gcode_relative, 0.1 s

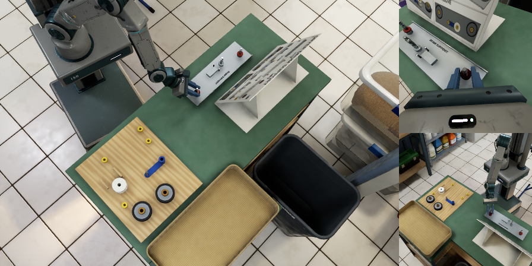R 501 347 42, 40 60 -69, 83 -56 0, 25. Base. Camera 1082 -72 1486, -27 21 -94, 53 84 4

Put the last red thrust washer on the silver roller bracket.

G91 G1 X-0.1 Y-0.2 Z-0.9 A0.0 B0.0 C0.0 S15.3
